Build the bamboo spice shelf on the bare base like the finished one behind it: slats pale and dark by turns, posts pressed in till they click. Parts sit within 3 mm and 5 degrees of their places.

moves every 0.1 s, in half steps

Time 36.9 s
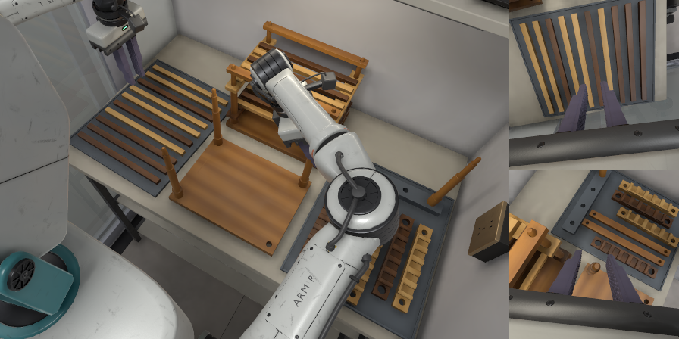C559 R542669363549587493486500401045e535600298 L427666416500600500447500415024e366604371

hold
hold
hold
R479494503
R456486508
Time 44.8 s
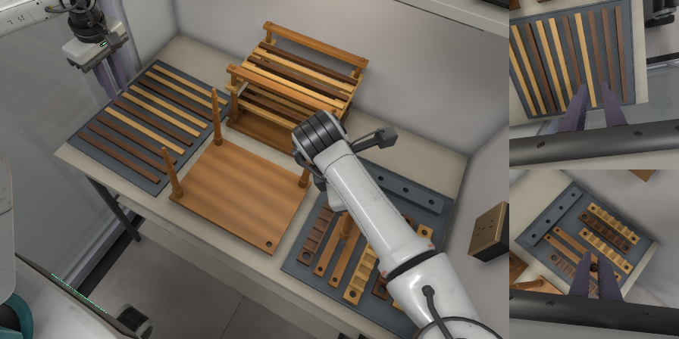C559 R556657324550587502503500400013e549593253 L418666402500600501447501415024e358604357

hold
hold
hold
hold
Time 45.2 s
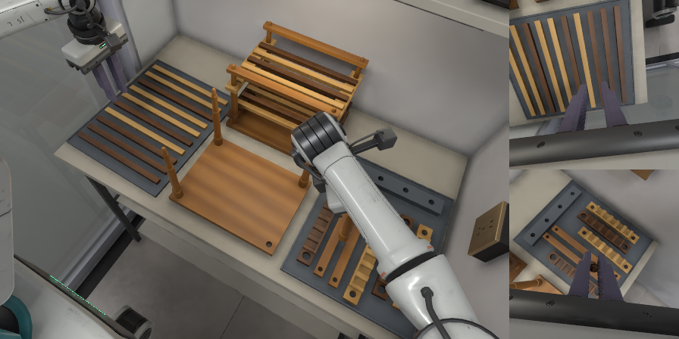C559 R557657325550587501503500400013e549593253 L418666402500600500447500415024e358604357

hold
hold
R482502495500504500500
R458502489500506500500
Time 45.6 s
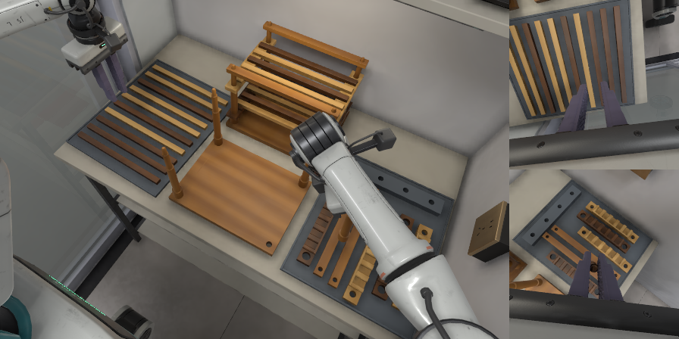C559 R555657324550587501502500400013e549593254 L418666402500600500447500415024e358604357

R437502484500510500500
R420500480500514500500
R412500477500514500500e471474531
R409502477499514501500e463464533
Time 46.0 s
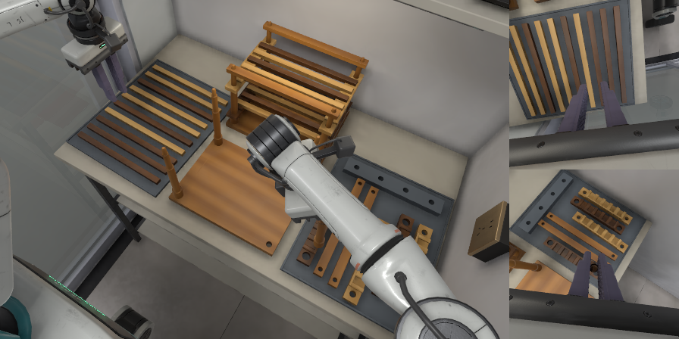C559 R539658320550586497493500400013e545590259 L418666402500600500447500415024e358604357

R409502477499512501500e457462536
R409504477499510501500e454462533
R416506478e460474530
R429506483
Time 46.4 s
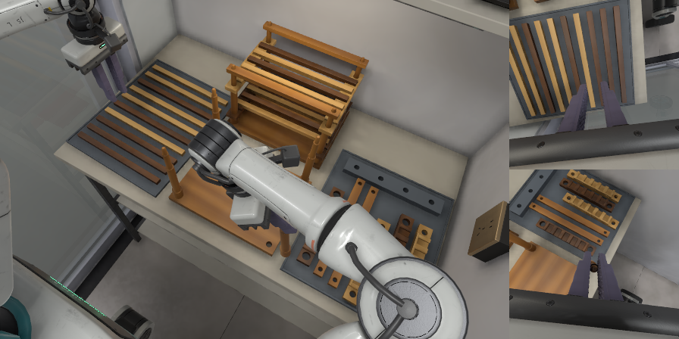C559 R519659315550586493486500401013e536583266 L418666402500600500447500415024e358604357

R448508490
R468508494
R485506498
R496502501500502500500
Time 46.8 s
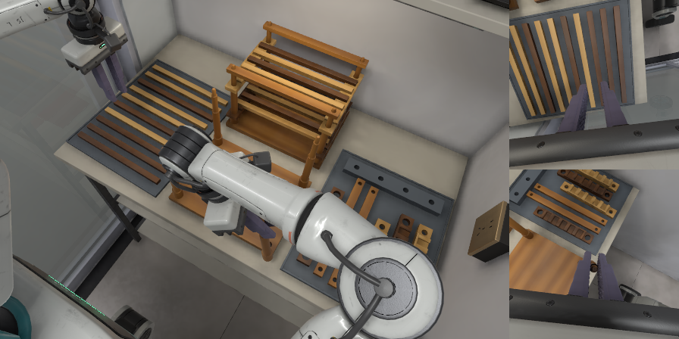C559 R511660313549587493486500401013e532582270 L418666402500600500447500415024e358604357

hold
R500500500500500500500
R500498500
R503490500502500509500
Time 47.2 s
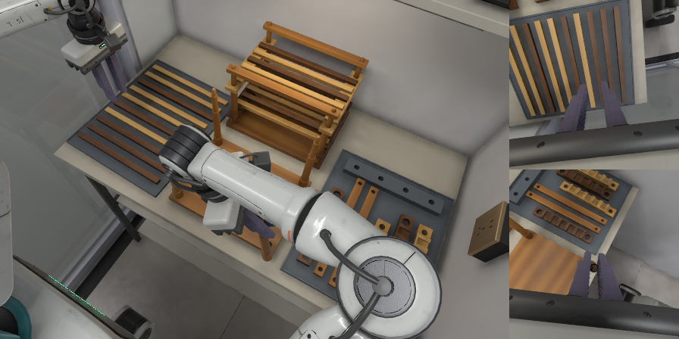C559 R511660313549587492485500401013e532582270 L418666402500600500447500415024e358604357

R503482500503500519500
R503482500503500519500
R504486502502500514500
hold
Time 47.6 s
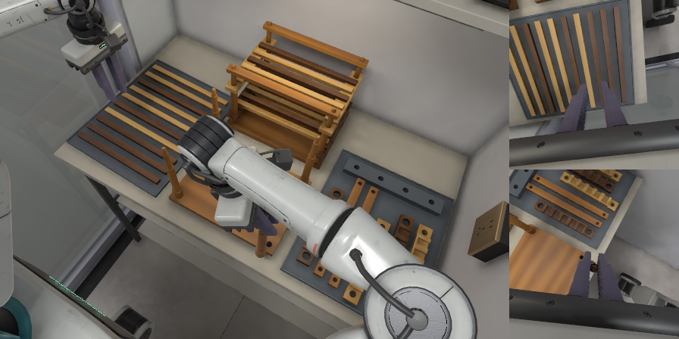C559 R511657313539592494485500401013e538583264 L418666402500600500447500415024e358604357

R500498500
hold
hold
R513502515
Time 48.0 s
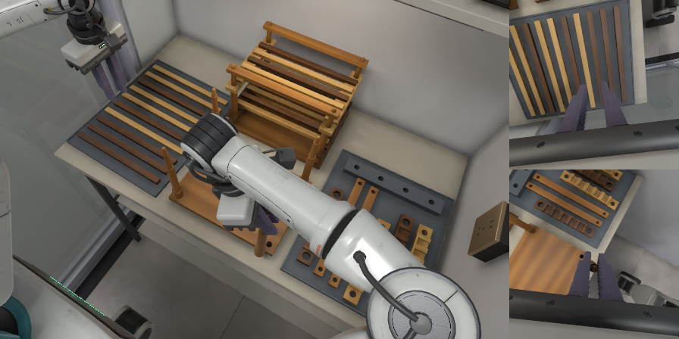C559 R512656313537593494485500401013e538583264 L418666402500600500447500415024e358604357

R527506530
R529510533
R525512528
R515512516
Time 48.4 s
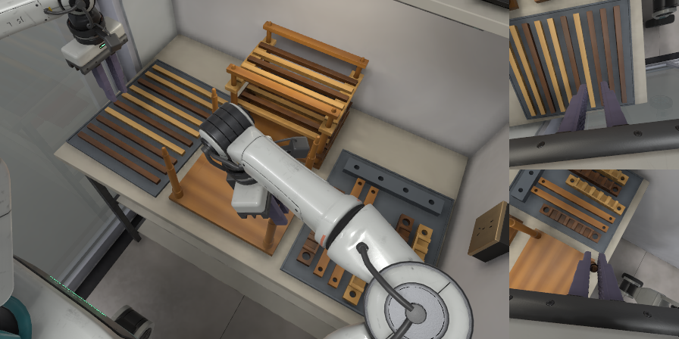C559 R517658320537593494485499401013e538586265 L418666402500600500447500415024e358604357

R507512507
R501512501
R500510500
R500508500
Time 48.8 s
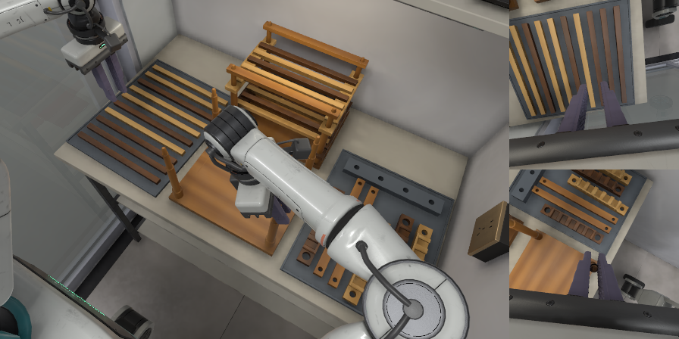C559 R518661321537593494485500401013e539587266 L418666402500600500447500415024e358604357

R500510500
R500510500
R500510500
hold
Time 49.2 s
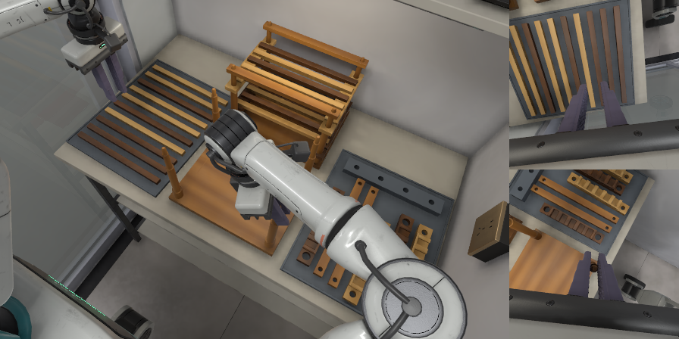C559 R518663321538593494485500401013e539588267 L418666402500600500447500415024e358604357

hold
hold
R500506500
R500514500
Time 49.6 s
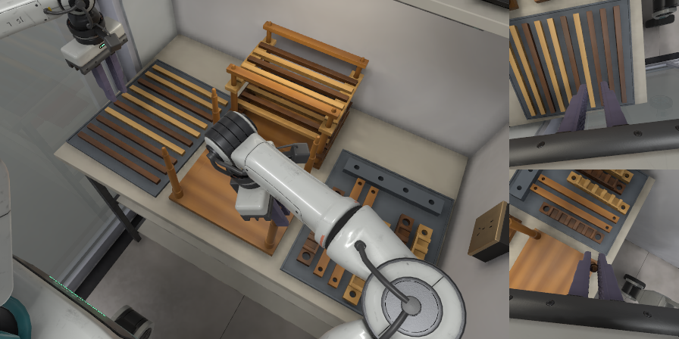C559 R518664321537593494485500401013e539588267 L418666402500600500447500415024e358604357

R500518500
R501522499
R504528499e503504500
R504532499
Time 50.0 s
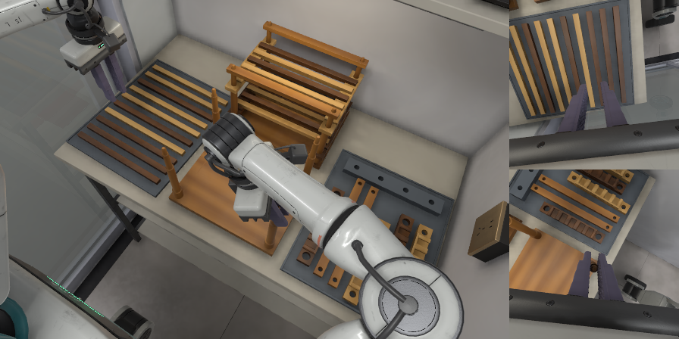C559 R518664321538592495485500401013e539588267 L418666402500600500447500415024e358604357

R504534499
hold
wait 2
R504522499
R504514499
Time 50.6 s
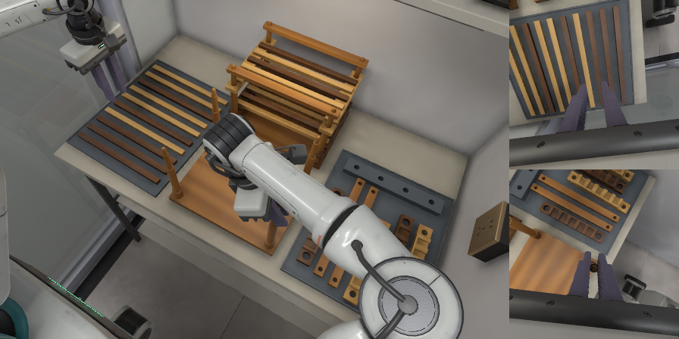C559 R518664321538592495485500401013e538588267 L418666402500600500447500415024e358604357

R504506499
R504502499500500500532
R504500499
hold
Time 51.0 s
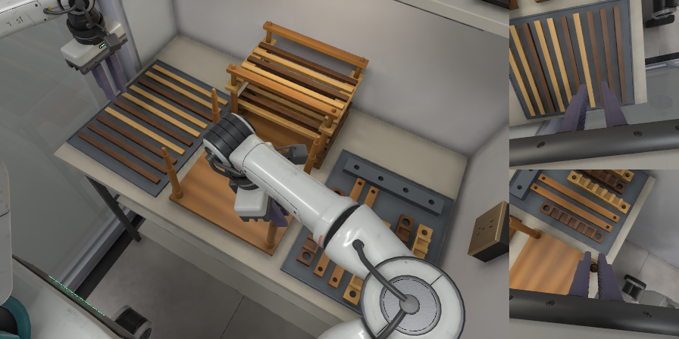C559 R518664321538592495485500401013e538588267 L418666402500600500447500415024e358604357

hold
hold
hold
hold
hold
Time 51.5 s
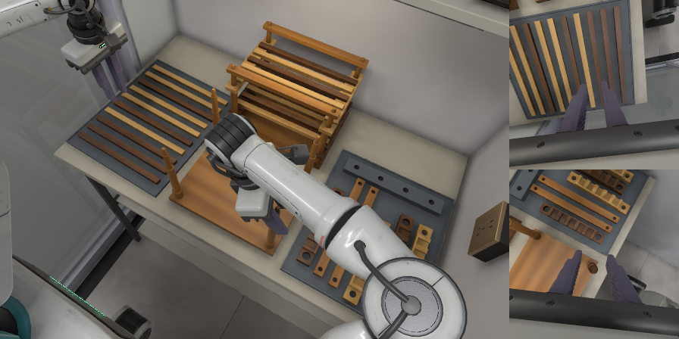C559 R518664321538592495485500401045e539588267 L418666402500600500447500415024e358604357

R479496503
R456490508500500503500
R441484518500502506500
R443484532502508509500
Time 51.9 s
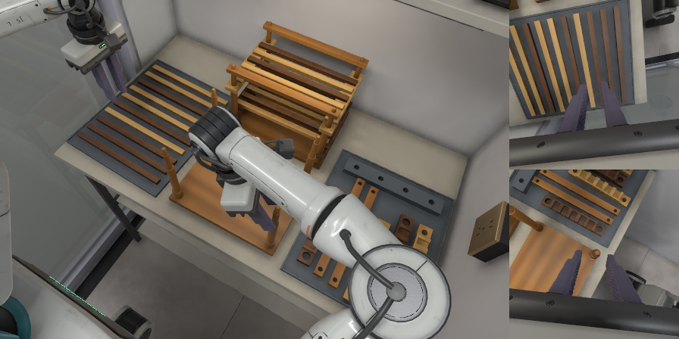C559 R510662323536593494485500401045e535587271 L418666402500600500447500415024e358604357

R470508554503514516500
R505536571505518520508
R539550570506520522500
R559554557509522522500
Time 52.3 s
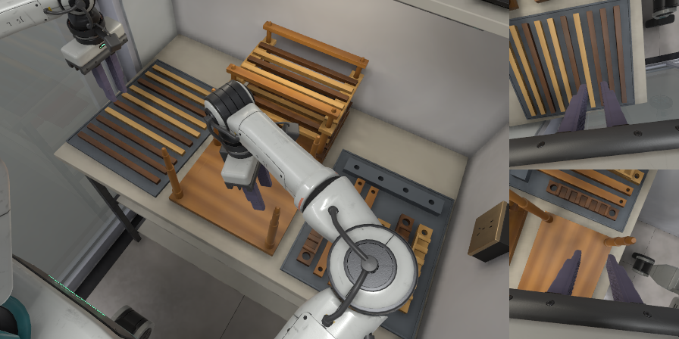C559 R508666334524597493474499404047e533594277 L418666402500600500447500415024e358604357

R572554538509522522500
R580554523510520520500
R583552509510520520500
R584552497510518518500e543532456
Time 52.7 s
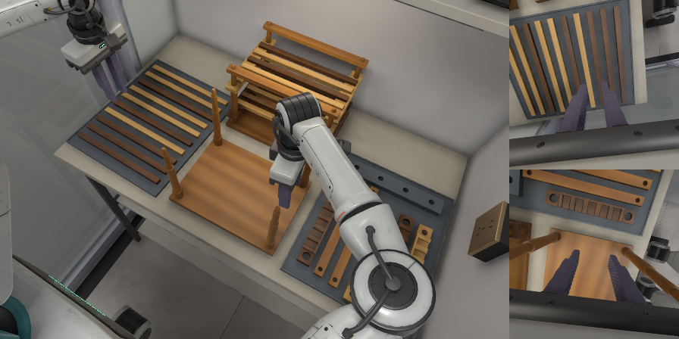C559 R526679342505600497457499410053e541604271 L418666402500600500447500415024e358604357

R581554489507510510500
R579556483503504503500
R570558483
R556558482
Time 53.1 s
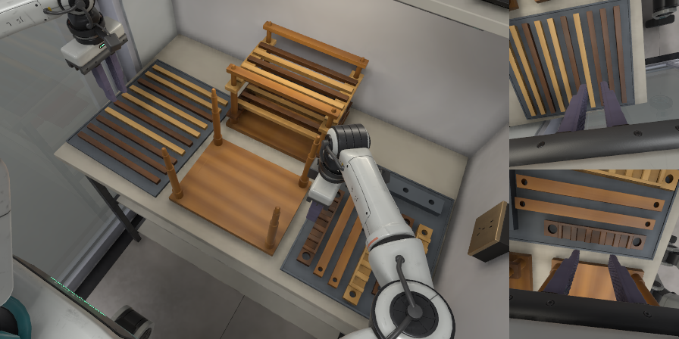C559 R543691339500600500452499412053e548611265 L418666402500600500447500415024e358604357

R535548488
R517534492
R506518497
hold
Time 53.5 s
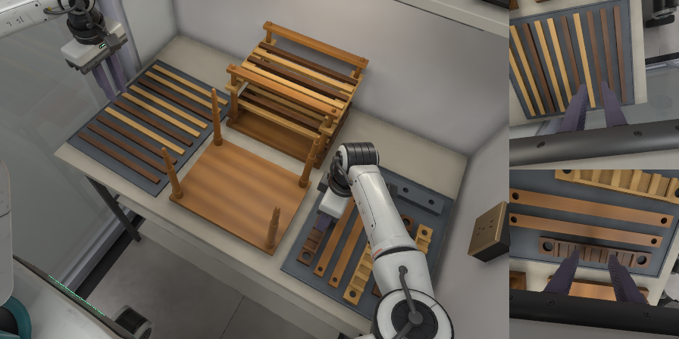C559 R548699337500600500452500412053e549615264 L418666402500600500447500415024e358604357

hold
hold
hold
R496514498
R492530497501502501500
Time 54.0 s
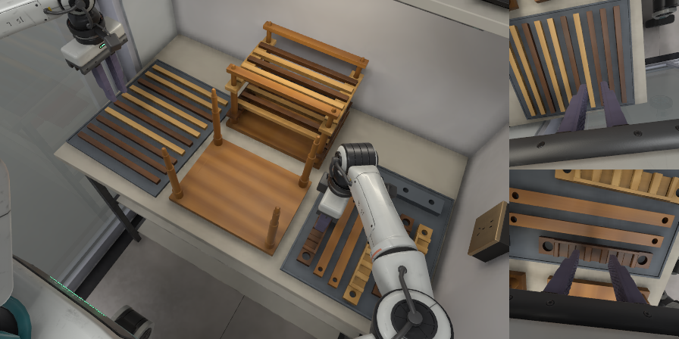C559 R548701337500600500452500412053e549615264 L418666402500600500447500415024e358604357

R495532497
R499524499
R500514500
hold
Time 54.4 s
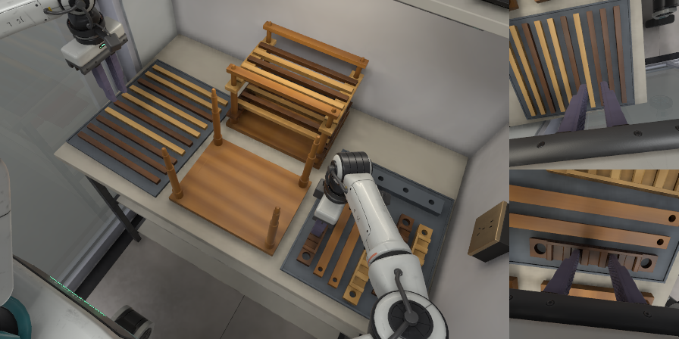C559 R547706336499600500451500413053e549618264 L418666402500600500447500415024e358604357

hold
R500500500499500499460
R500500500499500499460
R500500500500500500460
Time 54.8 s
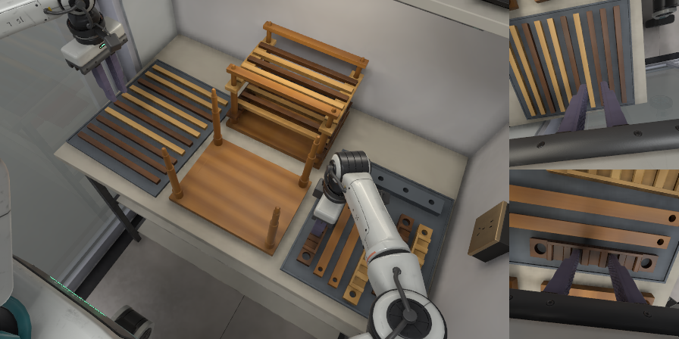C559 R547706336500600500451500413052e549618264 L418666402500600500447500415024e358604357

hold
R500500500500500500460
R500500500500500500490
R500500500500500500490
R500500500500500500490
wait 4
R500482500
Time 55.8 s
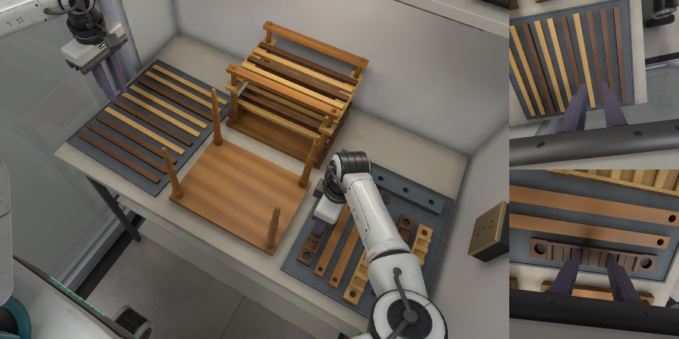C559 R547706336500600500451500413046e549618264 L418666402500600500447500415024e358604357

R500462500
R497444500
R494432500
R487414501
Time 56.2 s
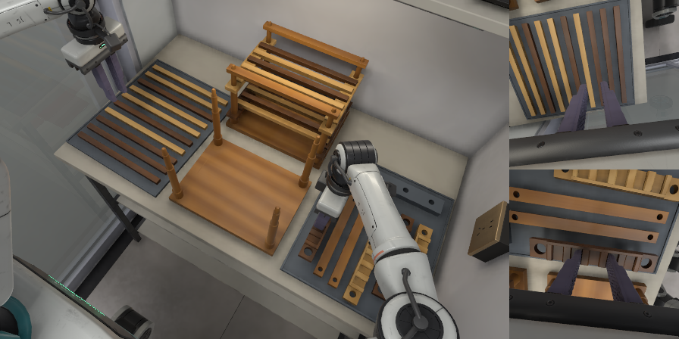C559 R546695336500600500451500413046e549613262 L418666402500600500447500415024e358604357

R483402499
R480398499e493448495
R479398500
R479398503
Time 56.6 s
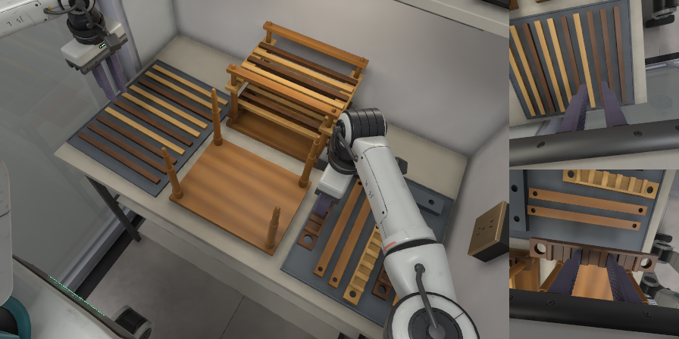C559 R542672336500600500451500413046e548602261 L418666402500600500447500415024e358604357

R477398504
R470398508
R463406512
R449426521
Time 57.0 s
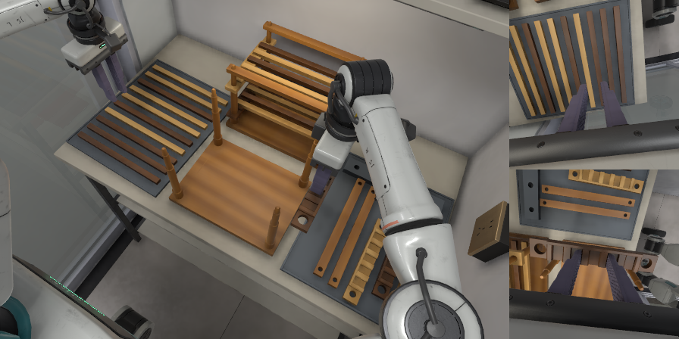C559 R536650338500600500451500413046e543593264 L418666402500600500447500415024e358604357

R441452527
R451482523
R468504515
R485508508
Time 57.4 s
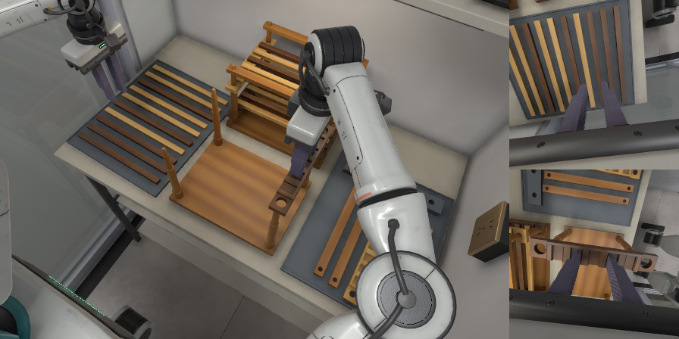C559 R525645342500600500451500413046e538590270 L418666402500600500447500415024e358604357

R494504503
hold
hold
R500516500e501500499
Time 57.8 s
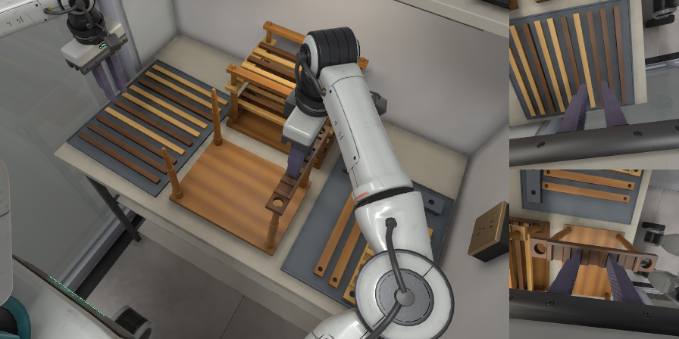C559 R524645343500600500451500413046e537590270 L418666402500600500447500415024e358604357

R501532501501498501500
R501548501
R500558500500500500500
R501564499
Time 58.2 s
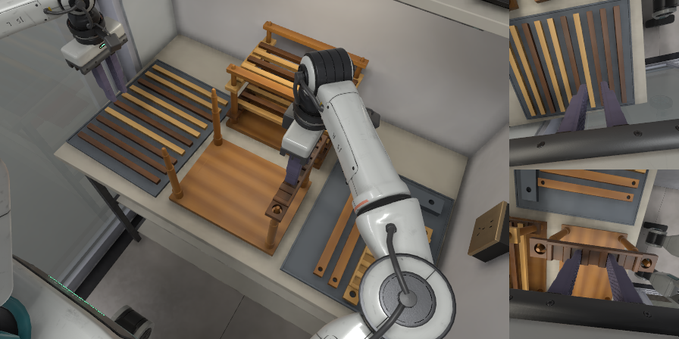C559 R524655343500600500452500412046e540594269 L418666402500600500447500415024e358604357

R500562500
R500550500
R500534500
R500520500
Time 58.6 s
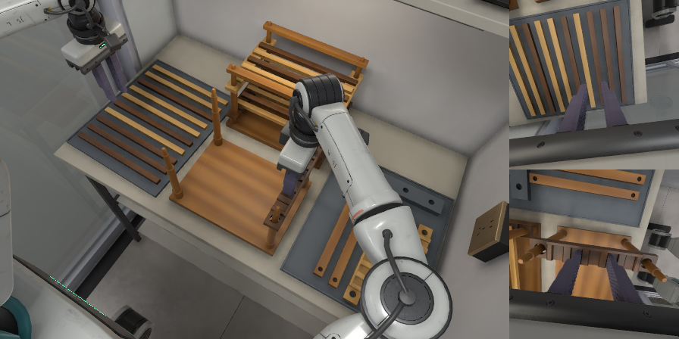C559 R524666343500600500452500412046e541599270 L418666402500600500447500415024e358604357

R501510501
R499502501
R496502501
R496500498
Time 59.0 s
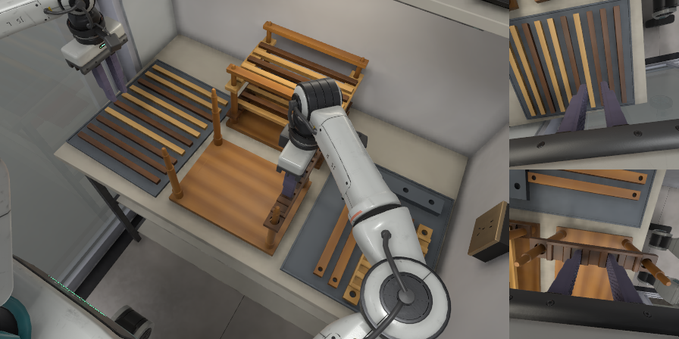C559 R525668343500600500452500412046e541599270 L418666402500600500447500415024e358604357

R499500496
R500500497
R503502500
R503502503
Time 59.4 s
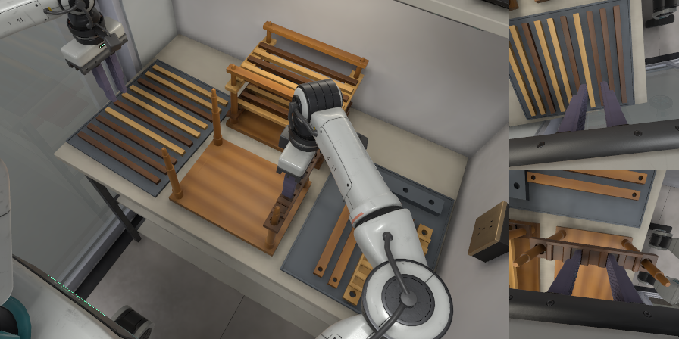C559 R524668343500600500452500412046e542599269 L418666402500600500447500415024e358604357

R500502503
R499504501
R499506499
R499504499
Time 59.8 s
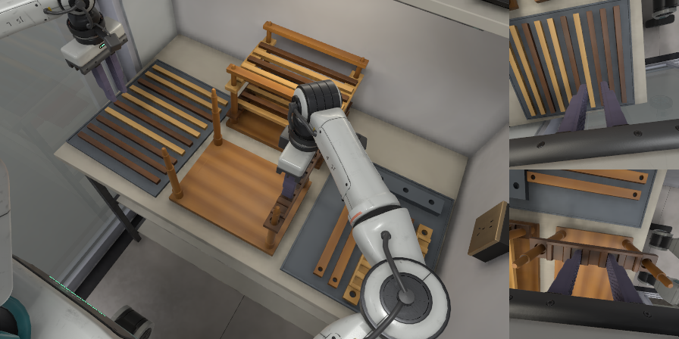C559 R525669343500600500452500412046e542600270 L418666402500600500447500415024e358604357

hold
hold
R500520500
R500542500
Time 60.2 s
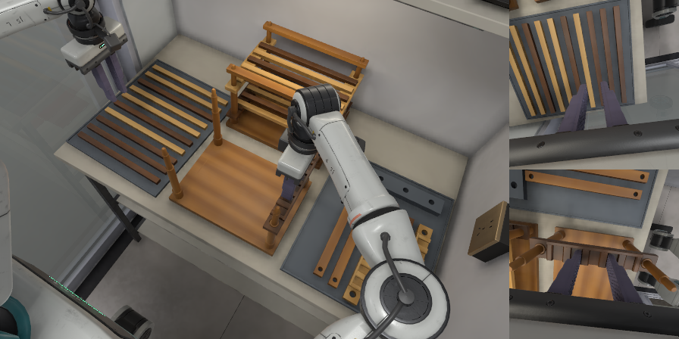C559 R524672343500600500452500412046e542601270 L418666402500600500447500415024e358604357

R500556500
R500562500e503520503
R500566500
R499562501
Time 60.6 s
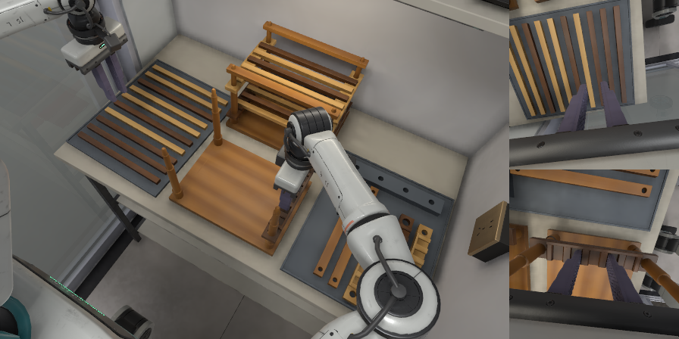C559 R524686343500600500452500412046e543606271 L418666402500600500447500415024e358604357

R500552500
R500540500
R500528500
R499520501
